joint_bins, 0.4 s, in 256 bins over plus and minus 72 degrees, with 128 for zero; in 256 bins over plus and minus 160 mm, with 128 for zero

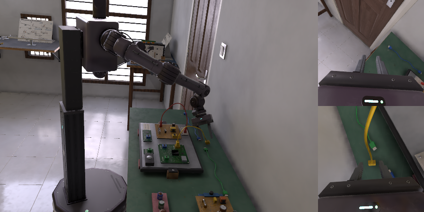R joints 62 48 -87 62 -71 -43 63, 520 -495 44, 5 -58 -81, -66 60 -46, 45. L joints 10 13 -36 131 -22 -104 76, 439 45 253, 57 0 -82, 24 -96 17, 30. Torso joints 830. Base. Camera -361 -1494 768, 45 80 -40, 89 -45 9

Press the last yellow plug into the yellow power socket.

126 126 127 124 133 129 124 103 128 128 128 128 128 128 128 68 128 128 128 128
